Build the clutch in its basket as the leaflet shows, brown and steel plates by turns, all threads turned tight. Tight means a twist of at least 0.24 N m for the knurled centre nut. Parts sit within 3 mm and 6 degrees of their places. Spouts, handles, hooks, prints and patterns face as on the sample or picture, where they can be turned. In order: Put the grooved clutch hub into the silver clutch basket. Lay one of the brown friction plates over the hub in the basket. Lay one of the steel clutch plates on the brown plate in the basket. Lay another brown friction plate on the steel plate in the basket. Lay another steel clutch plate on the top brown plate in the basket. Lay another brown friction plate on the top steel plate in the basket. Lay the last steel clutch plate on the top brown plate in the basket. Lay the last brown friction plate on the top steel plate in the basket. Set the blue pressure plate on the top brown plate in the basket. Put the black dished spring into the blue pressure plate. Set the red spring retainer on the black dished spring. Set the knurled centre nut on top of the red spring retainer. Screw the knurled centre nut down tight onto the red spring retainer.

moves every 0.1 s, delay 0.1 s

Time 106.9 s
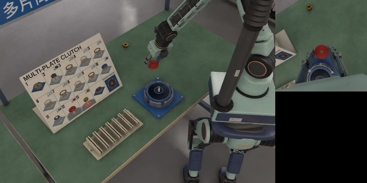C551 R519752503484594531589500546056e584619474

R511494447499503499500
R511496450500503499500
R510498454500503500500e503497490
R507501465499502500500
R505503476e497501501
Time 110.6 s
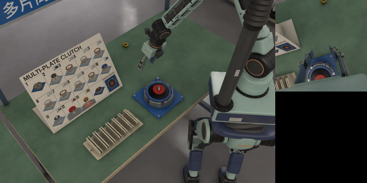C551 R509755506481596522574500567068e583624486

R478507549499487499500e502530543
R478508549499487499500e501533540
R479508548500487499500e500535537
R479508548500487499500
R478508548499487499500
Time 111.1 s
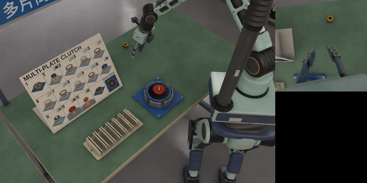C551 R498759532480597515556499583052e583641508

R477509548499487499500
R478509547500488500500
R479510545500488500500
R481511542500489500500
R486512531500492500500
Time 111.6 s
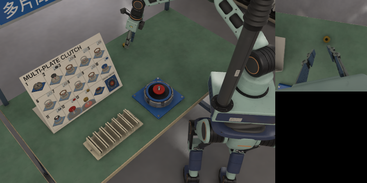C551 R487764558480598508536500593052e578666521

R490510520501495500500
R494507511
R497505504501499500500
hold
hold
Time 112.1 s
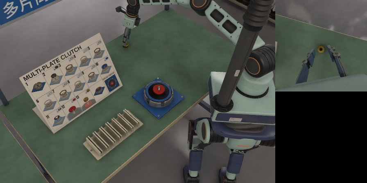C551 R483769568480598505527500596052e571680521

hold
R500500501
hold
R499501500
R498506499
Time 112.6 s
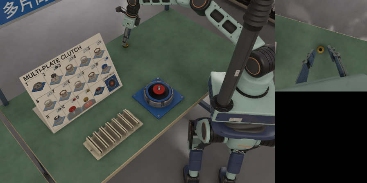C551 R483769568480598506527500596052e571680521

R497511498
R498513498
R499511499
R499507500
R499504501
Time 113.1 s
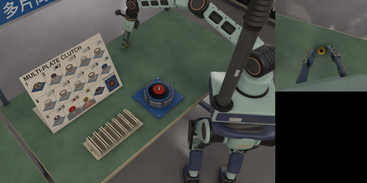C551 R482774568480598506527500596052e569683521

R500502500
hold
hold
R500500501500500500468
hold
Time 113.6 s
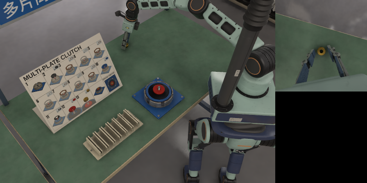C551 R482775568480598506527500596052e569684521

hold
hold
hold
hold
hold
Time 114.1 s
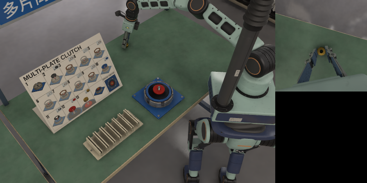C551 R482775568480598506527500596033e569684521

hold
R501491498
R502483495500499500500
R507479485500494501500
R512481472500489500500e524469508
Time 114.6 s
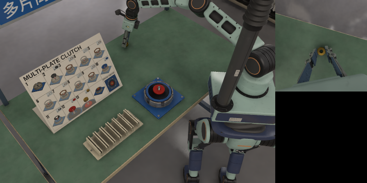C551 R483772567480598506527500596033e570681521

R518482461500485500500e528465507
R521484453499482500500
R523486451499480500500
R523487450499480499500
R522488450499481499500
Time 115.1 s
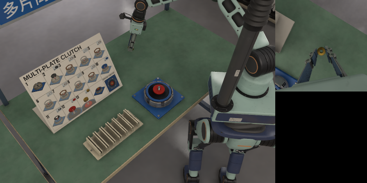C551 R492763546478598501499499600033e585662523

R521489450499481499500e519479497
R522489450499480499500e518483498
R522489451499480500500
R522489451499480500500
R522489450499480499500
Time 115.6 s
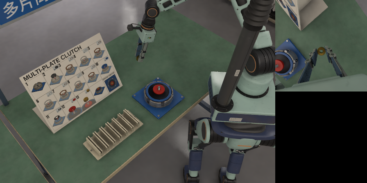C551 R503757519480598493464499593033e595649520

R521489450499480499500
R521489451499481500500
R522490451499481500500e509490495
R522491451499481499500e506493496
R521493452499481499500e503494495
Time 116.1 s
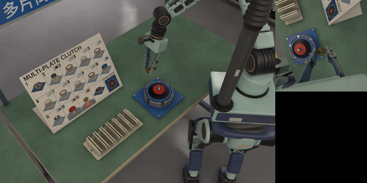C551 R515752492484598487433499574033e601640516

R519495456500483500500e500495495
R515498466500486500500e498497497
R510502477499491500500
R505504488499495499500
R502504495
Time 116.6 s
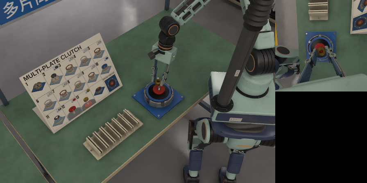C551 R524750472488598483415499553033e601637513

R500503498499499500500
hold
hold
hold
R501505501501500500500
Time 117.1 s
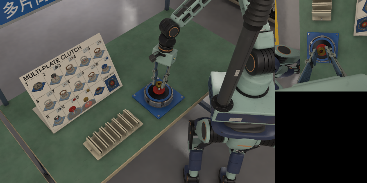C551 R524751470489598482414500551033e600638514

R502510501
R502511500
R501509500
R500506501
R500504500
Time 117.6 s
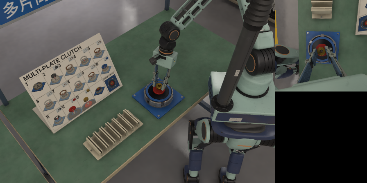C551 R525756470489598482414500551033e598639514

hold
R500501500
hold
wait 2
R500500500500500500512
hold
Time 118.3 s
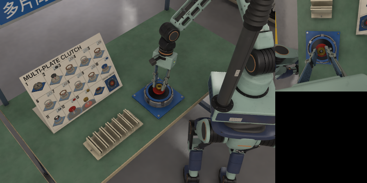C551 R525757470490598482414500551032e598640514

hold
hold
R500500500501500500500
R500501500503500499500
R500501500506500497500
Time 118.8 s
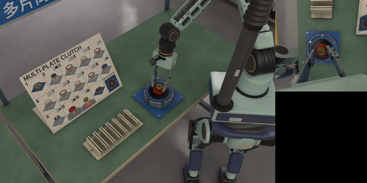C551 R525757470490598483414500551045e598639514

R500501500508500495500
R500501500509500495500
R500500501509501496500
R500500501507500497500
R500500500504500498500
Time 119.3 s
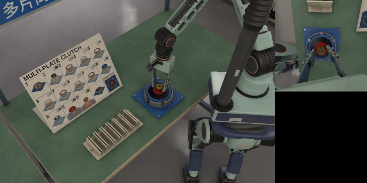C551 R525757470497600498414499552045e589635506

R500500500502500498500
R500500500
hold
hold
R500500500500479500500
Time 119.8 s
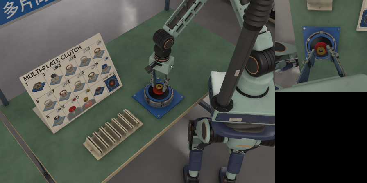C551 R525757470500600501414499551045e587635504

R500500500500457500500e503515518
R500500500500448500500
R500500500500448500500
R500500500500448500500
R500500500500449500500e503519517
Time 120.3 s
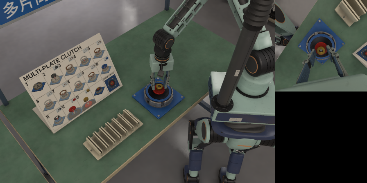C551 R525757470500600501403500475045e587641511

R500500500500449500500
R500500500500449500500
R500500500500448500500
R500500500500448500500e501518513
R500500500500449500500
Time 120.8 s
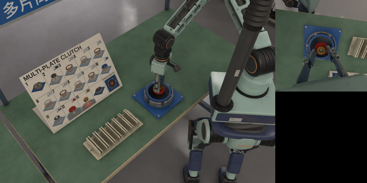C551 R525757470500600501465500406045e588650519

R500500500500448500500
R500501500500448500500e501517509
R499500500500452500500
R500500500500471500500
R500500500500489500500
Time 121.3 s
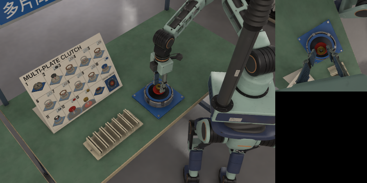C551 R525757470499600500552501415045e589660524

hold
R500500500500500500475
hold
hold
hold
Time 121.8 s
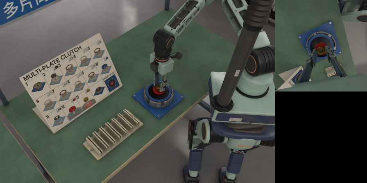C551 R525757470499600500556501417033e589660524

hold
hold
hold
hold
R500500500500522500500
R500500500500544500500e500488494
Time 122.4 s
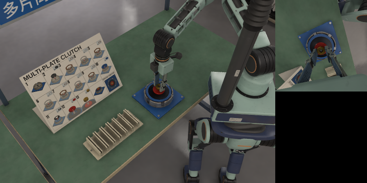C551 R525757470499600500553501415032e589660524

R500500500500552500500
R500500500500553500500e499485492
R500500500500554500500
R500500500500553500500
R500501500500553500500e499484488
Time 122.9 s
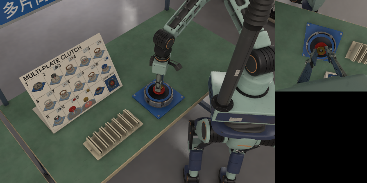C551 R525757470499600500459500409032e588652520

R500501500500552500500
R500501500500553500500
R500501500500553500500e499483486
R500501500500552500500
R500501500500553500500
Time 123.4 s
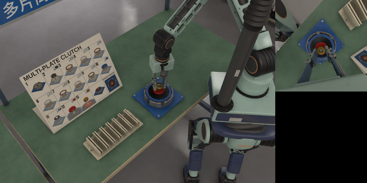C551 R525757470499600500401499483032e588643512

R500501500500553500500e498484483
R500501500500554500500
R500501500500553500500
R500501500500553500500
R500501500500553500500e497486482
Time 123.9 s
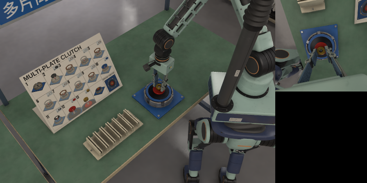C551 R525757470499600500432499573032e587633502

R500501500500552500500
R500501500500553500500
R500501500500552500500
R500501500500553500500
R500502500500553500500
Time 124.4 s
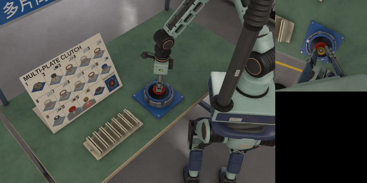C551 R525757470499600500522500597032e585626491

R500502500500553500500e496493483
R500502500500553500500
R501502500500553500500
R500502500500553500500
R500502500500553500500
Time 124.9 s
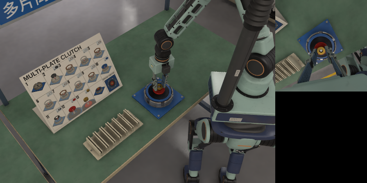C551 R525757470499600501594501535032e583622481

R500502500500552500500
R500502500500553500500e497497487
R500502500500553500500
R500502500500553500500
R500502500500553500500
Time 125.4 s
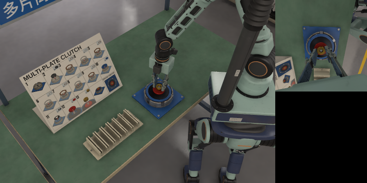C551 R525757470499600500581501441032e581619472

R501502500500553500500
R501502500500549500512e494498479
R500502500500530499500
R500501500500511500500
R500500501500502500500
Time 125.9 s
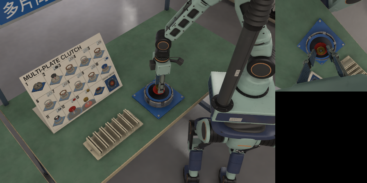C551 R525758470499600500517500402044e579618463

hold
R500500499
hold
hold
hold
R500500500500478500500e500501497
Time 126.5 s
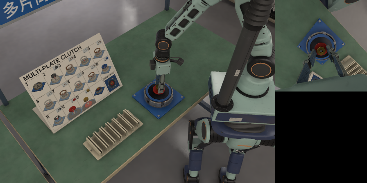C551 R525758470499600500517500401044e579618463

R500500500500456500500
R500500500500448500500
R500501501500448500500
R500501500500447500500
R500500500500447500500
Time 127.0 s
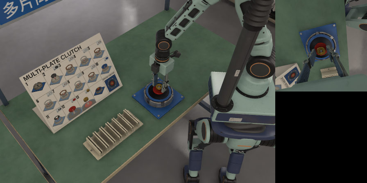C551 R525758470499600501577501436044e579619466

R500500500500447500500
R500500500499447500500
R500500500499448500500
R500500501500448500500
R500500500500447500500
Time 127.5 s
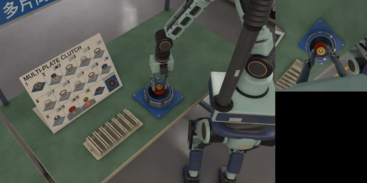C551 R525758470499600500596501528044e581620474

R500500500500448500500e503506520
R500500500500448500500
R500500500500447500500
R500500500500448500500
R500500500500448500500
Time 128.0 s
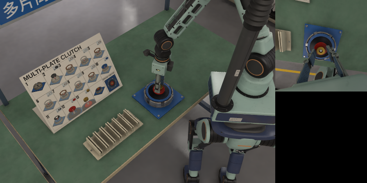C551 R525758470499600501529499596044e583623484

R500501500499448500500
R500501500499448500500
R500500500500448500500e504512523
R500500500500448500500
R500500500500448500500
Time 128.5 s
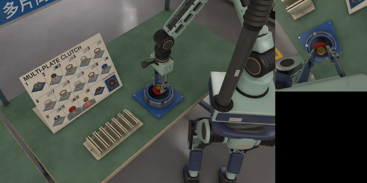C551 R525758470499600500437499577044e585628494

R500500500500447500500
R500500500500447500500
R500500500500448500500
R500500500500448500500
R500500500500448500500e503519520
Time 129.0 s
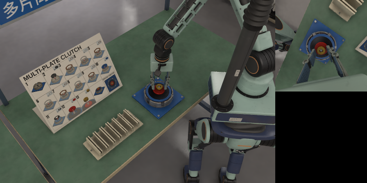C551 R525758471500600500400500491044e586636505

R500500500500448500500
R500500501500448500500
R500500500500447500500
R500501500500447500500
R500501500500447501500e502520515
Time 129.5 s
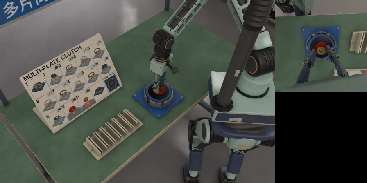C551 R525758471500600501452500412044e588645514

R500500500500448500500e502526519
R500500501500448500500
R499500500500451500500
R500500499500469500500
R500500500500488500500
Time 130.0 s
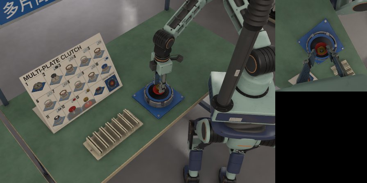C551 R525758471499600500545501411044e589656522

hold
R500500500500501500475
Re500503502
hold
hold
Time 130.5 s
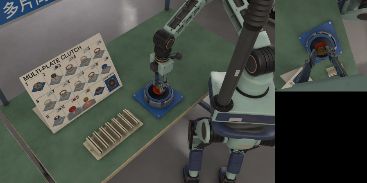C551 R525758470499600500553500415034e589657523

hold
hold
hold
hold
R500500501500522500500
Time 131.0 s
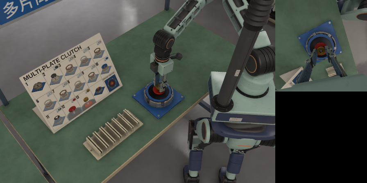C551 R525758470499600500553500415032e589658523

R500500501500544500500
R499500501500553500500e499484490
R499500501500554500500
R499500501500554500500
R500500501500554500500e499483487
